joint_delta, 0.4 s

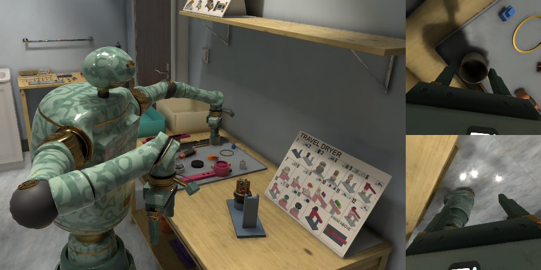R joints 116 69 -92 126 142 -120 97, 397 -300 218, 0 0 -100, 0 -100 0, 110. L joints 72 88 -84 53 128 -85 -15, 324 743 42, 1 0 -100, -5 -100 0, 72. Torso joints 272. Base. Camera 664 -1049 792, -20 90 -38, 97 23 3

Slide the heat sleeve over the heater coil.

L501501501503499498503477 B500500500
